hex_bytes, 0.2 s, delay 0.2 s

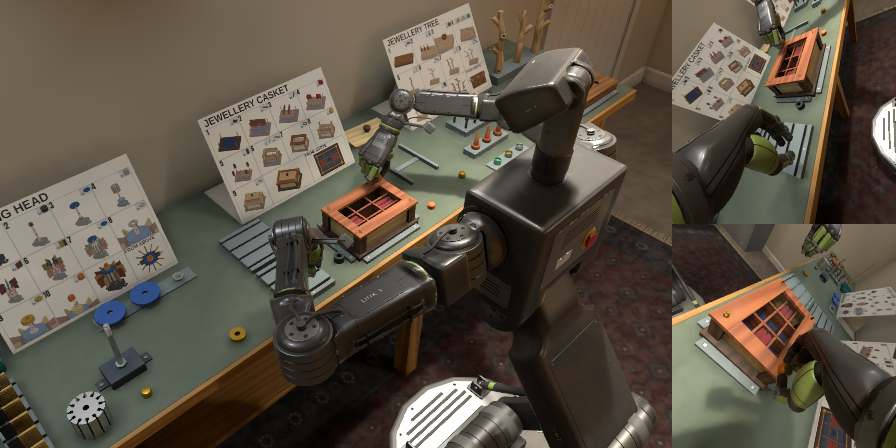R 103 1044 1345, -5 100 4, -60 0 -80, 8, tips 17 30 106, 18 63 108, 7 44 73, -10 40 65, -21 39 59. L -61 1000 972, 1 100 0, -13 0 -99, 13, tips 15 -33 124, 23 -61 125, 6 -61 126, -9 -40 66, -21 -39 59. Base. Camera 1125, -1 67 75, 100 1 0

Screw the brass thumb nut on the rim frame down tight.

8008008008157FEBA9FFF80280C7FF8008008008008007F18018007F37FC8037F4800800800800800800DC3800800800800800800800800800800800800800800800800800800
